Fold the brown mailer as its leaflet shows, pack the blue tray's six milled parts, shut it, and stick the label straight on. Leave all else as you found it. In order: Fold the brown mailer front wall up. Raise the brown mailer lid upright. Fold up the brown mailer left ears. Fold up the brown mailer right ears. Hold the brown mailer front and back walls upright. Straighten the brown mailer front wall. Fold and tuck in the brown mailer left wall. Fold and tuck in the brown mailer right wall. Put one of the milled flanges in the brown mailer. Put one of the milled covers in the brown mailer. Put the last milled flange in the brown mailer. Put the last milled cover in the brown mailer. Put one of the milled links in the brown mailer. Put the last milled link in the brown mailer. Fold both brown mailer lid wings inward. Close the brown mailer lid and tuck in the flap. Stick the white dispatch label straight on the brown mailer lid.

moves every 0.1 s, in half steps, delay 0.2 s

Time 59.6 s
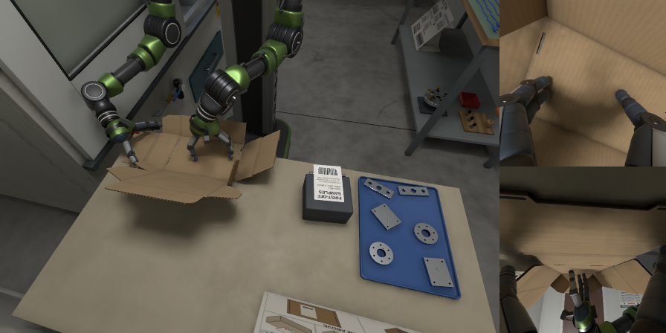C555 R408665387571570489507509599126t500398628i512603629m488601629e415613483 L461662374505598479401503487100t500559646i512442647m488442647e524614460

Rt500499499
Rm500501499
Rm500501499
Rt500501501 Lt500502501
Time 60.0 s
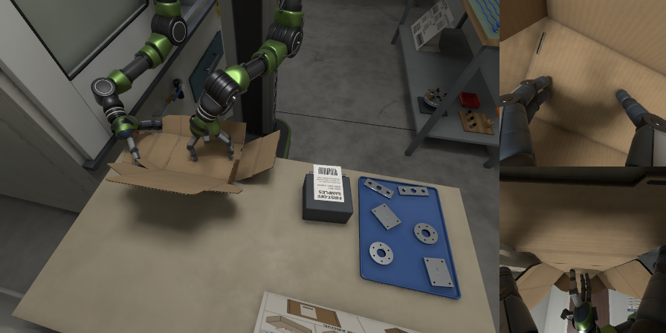C555 R411665388569570481514513598126t500395625i512603629m488601629e419615489 L461662374506598479401503487100t500559645i512442647m488442646e524614460

R504496499t500506504i500495503m500495503
R504484494504502500500t500514510i500486508m500487508
R506472489508502499500m500487508
R509462486510504498500t500512509i500491506m500487509 Lm500502501
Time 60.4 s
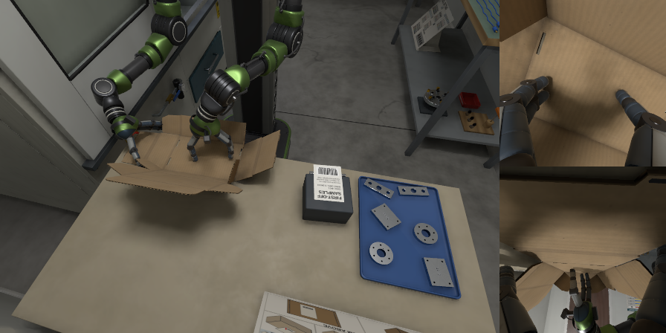C555 R411665388569569481514513598126t500399628i512599631m488599631e419615488 L461662374505598478401502487100t500559646i512442647m488442646e524614460

R510462483508502499500t500511508i500490507m500504498
R509468484506500498500t500513508i500487508
R505476485501496497500t500510506m500502498
R503482486499494496500t500509503i500493502m500484508
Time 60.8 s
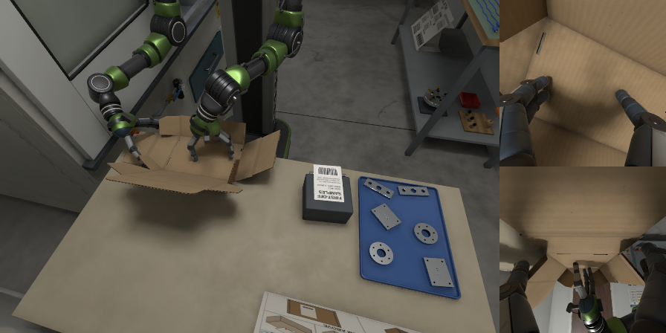C555 R412659385570569484516508598126t500415640i512585640m488591636e419614487 L461662374505598478401502487100t500559646i512442647m488442647e524614460

R503484486499494496500t500518505i500487504m500474512 Lt500502499m500501501
R511486489499496496500t500527506i500480505m500472511
R519486493t500519505i500486504m500482507
R524486495t500522502i500481503m500477506
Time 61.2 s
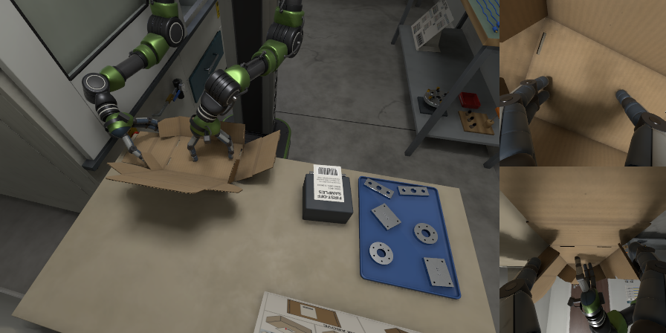C555 R413656383572568486513507599126t500431646i512571646m488577643e417613484 L461662374505598479401503487100t500559646i512442647m488442647e524614460

R530486495t500508500i500491501m500486504
R554492489t500499498i500498499m500494501
R576498485t500488499i500513499m500508500
R588512483t500482499i500515499m500511499
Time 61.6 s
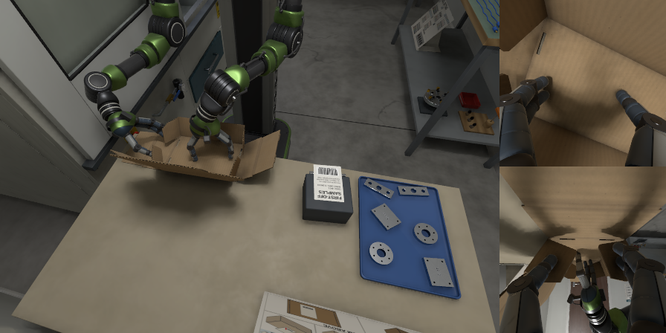C555 R418653381573567486512508599087t500451649i512553649m488557649e419614484 L461662374506598479401503487100t500559645i512442647m488442647e524614460

R584524484t500485499i500512499m500510499 Lt500502500
R570526487t500490499i500507499m500505499
R554520489t500494499i500504499m500504499
R532512494t500496499i500503499
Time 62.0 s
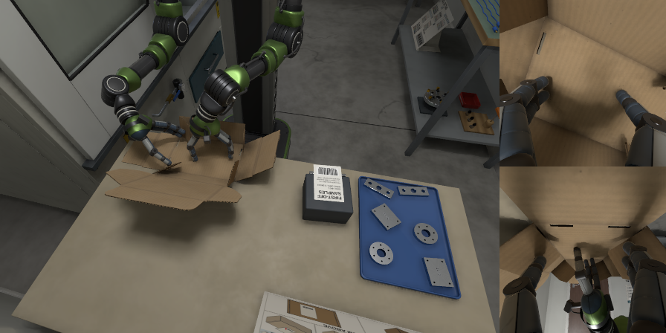C555 R431656379573567486512508599118t500433648i512568649m488568648e422614485 L461662374506598479401503487100t500559645i512442647m488442647e524614460

R508502499t500497499i500502499
R467484509i500502499m500502499
R427470516t500498499
R395476522 Lt500502501
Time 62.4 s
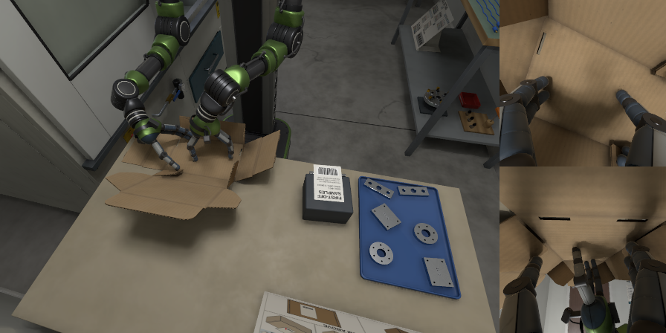C555 R435657378573567486512508599126t500428647i512571647m488571648e423614485 L461662374506598479401503487100t500559645i512442647m488442647e524614460

R388492522i500501500
R420502516 Lm500501500
R460502507t500498500i500501500m500501500 Lt500501500
Lt500499500i500502500m500502500
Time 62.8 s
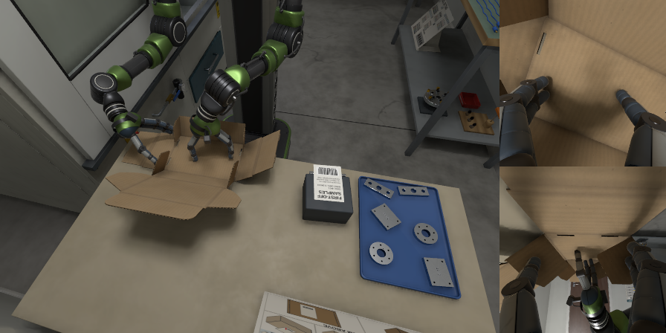C555 R418654381573567485513508599126t500427646i512573647m488572647e419614484 L461662374505598479401503487100t500559646i512442647m488442647e524614460

R500500500 Lt500494500i500505500m500506501
Lt500490501i500508501m500508502
Lt500492501i500504501m500506502
Lt500494501i500500501m500505501
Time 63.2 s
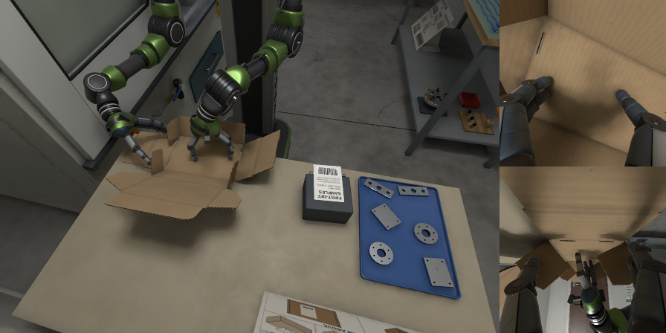C555 R415654382573567486512508599126t500425646i512573647m488573647e418613483 L461662374505598478401502487097t500558646i512447647m488441646e524614460

Lt500496501i500497500m500505501
R501504497502498499500t500492495i500509495m500509495 Lt500498500i500497499m500504500
R497510493504494500500t500483489i500517489m500518489 Lt500499500i500497499m500503501
R495514487508490499500t500476483i500525484m500525484
R493516483510488498500t500480486i500521486m500521486 Lt500499501i500498500m500502501
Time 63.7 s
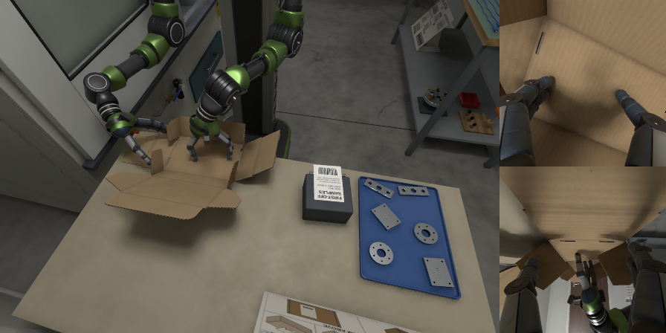C555 R415654382573567486512507599126t500423645i512575646m488575646e417613483 L461662374505598478401502487098t500558645i512446648m488441646e524614460

R493518483510488498500t500488491
R494518485508488499500i500506496
R494518485508488499500
R492518484510488498500m500501499 Lm500501501
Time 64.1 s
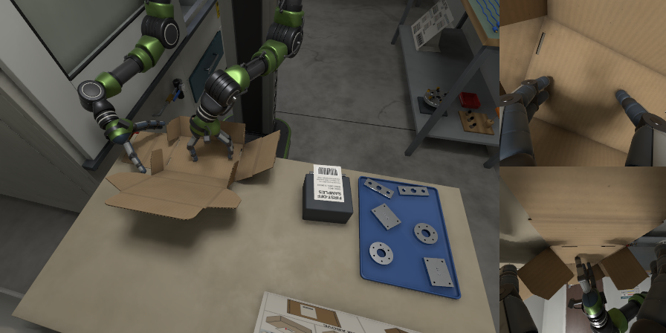C555 R414657379574567495505502600126t500398628i512600630m488600630e414611476 L461662374505598478401502487099t500559645i512444647m488441646e524614460

R492518484511488500500
R492518484511488500500
R505514485506490500500
R522508485 Li500499500
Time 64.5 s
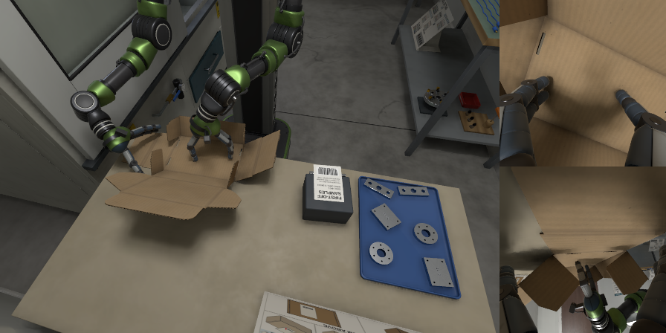C555 R413661376575566506497495600126t500397627i512603629m488602629e408605465 L461662374505598478401502487099t500559646i512443647m488441646e524614460

R538504487
R545502489
R542500492
R534496499496504501500
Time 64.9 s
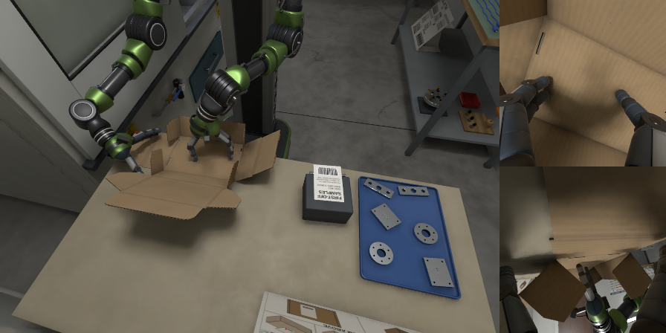C555 R416663374575565510493493600126t500397627i512603629m488602629e409604462 L461662374505598478401502487099t500559646i512443647m488441646e524614460

R524492508492504501500
R516488518488502503500
R511488523488500503500
R510490526490500502500
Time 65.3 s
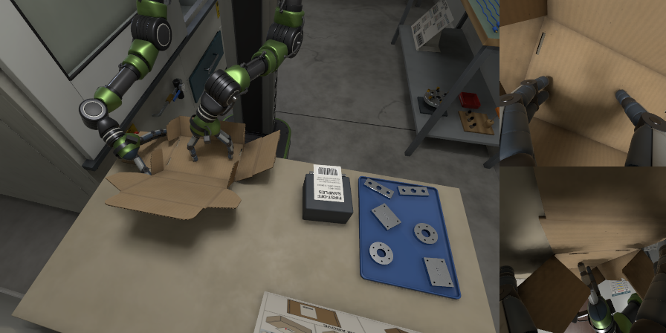C555 R422663374575566507495495600126t500397627i512603629m488602629e412606465 L461662374505598478401502487099t500559646i512443647m488441646e524614460

R511494528490500502500
R510500526488500503500
R510506526484500504500
R512510525484498502500
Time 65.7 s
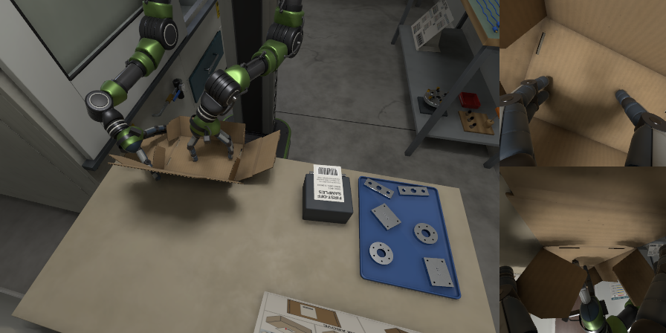C555 R423661378574568501496503600126t500396626i512603629m488602629e416610474 L461662374505598478401502487099t500558646i512443647m488441646e524614460

R513512521484500502500t500502501
R511512513486504501500
R512512504487510501500
R515512500489514500500
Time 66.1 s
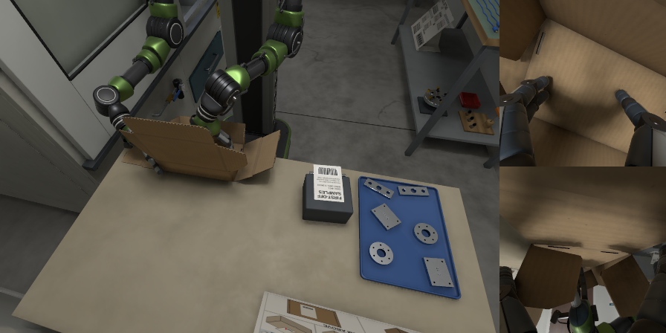C555 R425662382572569493496513599126t500398627i512603629m488602629e419613481 L461662374505598478401502487099t500558646i512443647m488441646e524614460

R516508498491518499500
R520506496495522498500t500497498
R520504496497520497500t500497497i500498501
Rt500497498
